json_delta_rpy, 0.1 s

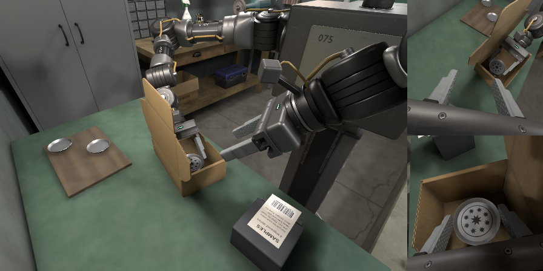R 449 -242 903, 18 72 -67, 97 -25 0, 76. L 504 -54 1119, 25 -67 -70, -94 -35 0, 60. Base. Camera 759 115 1371, -56 -55 -61, -70 71 0

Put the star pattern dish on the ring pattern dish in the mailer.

{"right": {"position": {"x": 0.6, "y": 0.8, "z": -2.0}, "rotation": {"roll": 0.1, "pitch": 0.1, "yaw": 0.1}, "grip": 0.82}}
